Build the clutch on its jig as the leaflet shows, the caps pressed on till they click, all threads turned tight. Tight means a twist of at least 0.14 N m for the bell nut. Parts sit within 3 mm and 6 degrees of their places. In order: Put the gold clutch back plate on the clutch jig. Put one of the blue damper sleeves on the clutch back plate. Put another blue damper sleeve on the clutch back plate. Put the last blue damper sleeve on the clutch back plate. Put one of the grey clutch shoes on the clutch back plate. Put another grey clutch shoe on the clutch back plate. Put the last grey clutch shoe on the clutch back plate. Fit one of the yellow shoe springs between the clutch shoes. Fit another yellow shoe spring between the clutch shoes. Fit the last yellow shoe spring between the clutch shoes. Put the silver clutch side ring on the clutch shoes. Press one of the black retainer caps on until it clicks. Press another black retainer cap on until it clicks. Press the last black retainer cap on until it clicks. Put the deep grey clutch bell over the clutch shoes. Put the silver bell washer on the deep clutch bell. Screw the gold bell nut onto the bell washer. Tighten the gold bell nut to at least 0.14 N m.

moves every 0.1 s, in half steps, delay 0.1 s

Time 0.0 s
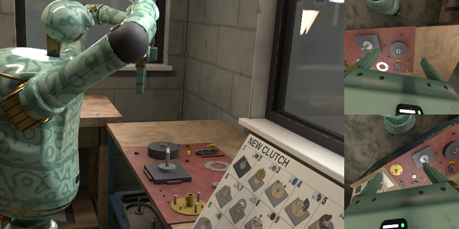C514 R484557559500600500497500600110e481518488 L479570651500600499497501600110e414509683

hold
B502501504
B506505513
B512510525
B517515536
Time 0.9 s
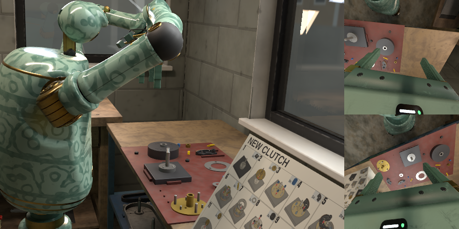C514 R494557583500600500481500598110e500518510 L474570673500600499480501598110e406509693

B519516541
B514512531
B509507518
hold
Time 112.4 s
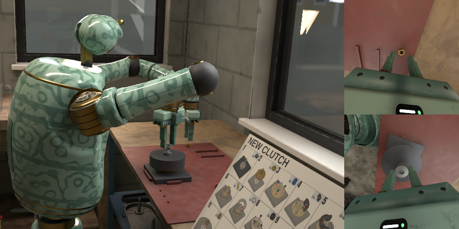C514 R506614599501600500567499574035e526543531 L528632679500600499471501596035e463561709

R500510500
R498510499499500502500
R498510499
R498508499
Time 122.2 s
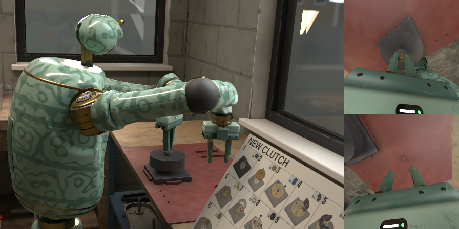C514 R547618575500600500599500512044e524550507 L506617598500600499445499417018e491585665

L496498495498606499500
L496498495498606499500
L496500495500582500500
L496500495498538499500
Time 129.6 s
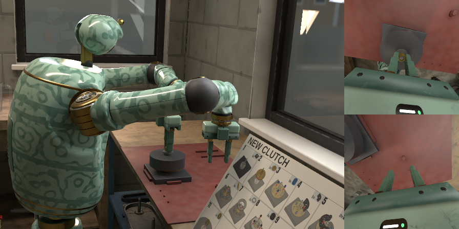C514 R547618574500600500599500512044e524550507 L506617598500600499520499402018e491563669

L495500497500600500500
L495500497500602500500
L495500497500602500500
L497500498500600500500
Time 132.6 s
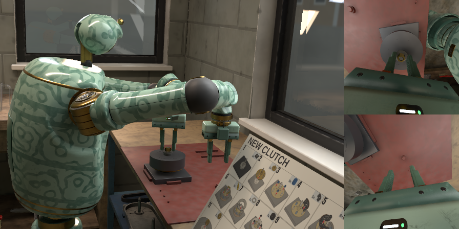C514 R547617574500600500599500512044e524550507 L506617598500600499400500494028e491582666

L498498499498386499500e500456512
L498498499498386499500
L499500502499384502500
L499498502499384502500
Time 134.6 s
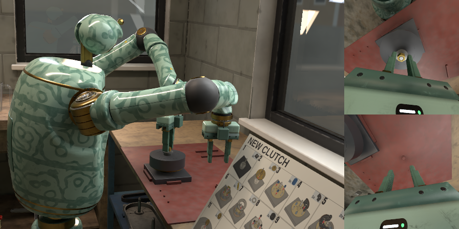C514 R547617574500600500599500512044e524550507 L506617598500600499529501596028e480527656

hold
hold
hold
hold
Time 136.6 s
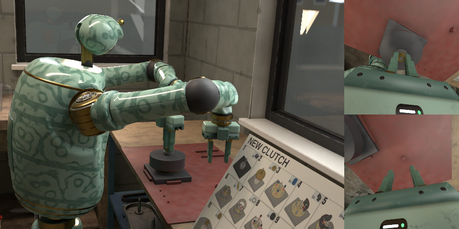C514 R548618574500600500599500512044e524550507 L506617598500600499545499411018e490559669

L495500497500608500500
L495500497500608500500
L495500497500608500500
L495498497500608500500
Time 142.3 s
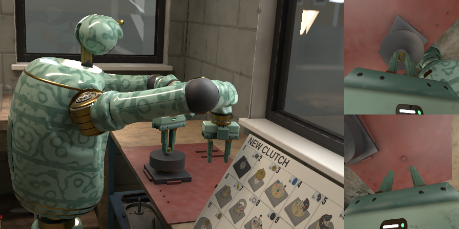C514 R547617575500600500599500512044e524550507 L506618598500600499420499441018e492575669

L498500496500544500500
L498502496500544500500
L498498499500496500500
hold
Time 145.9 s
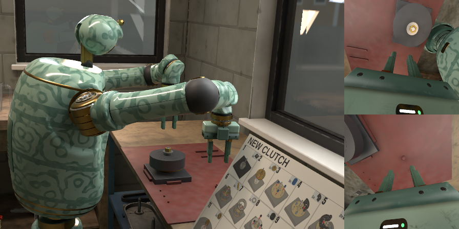C514 R547617574500600500599500512044e524550507 L506603616500600499404499471030e486566683

done
